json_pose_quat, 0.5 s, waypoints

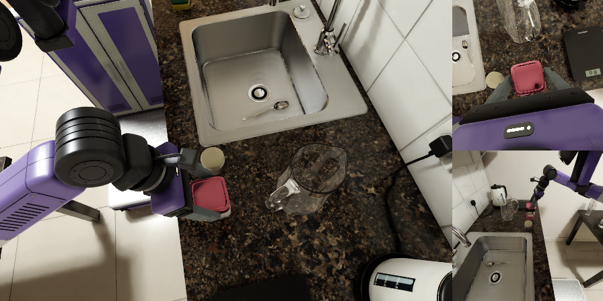R 673 379 1064, 8 43 -90, 100 1 9, 81. Camera 817 417 1565, -42 3 -91, 20 98 -6
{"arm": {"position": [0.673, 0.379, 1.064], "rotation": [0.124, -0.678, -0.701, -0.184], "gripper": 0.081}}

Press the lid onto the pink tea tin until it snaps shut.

{"arm": {"position": [0.656, 0.383, 1.048], "rotation": [0.126, -0.678, -0.701, -0.183], "gripper": 0.071}}
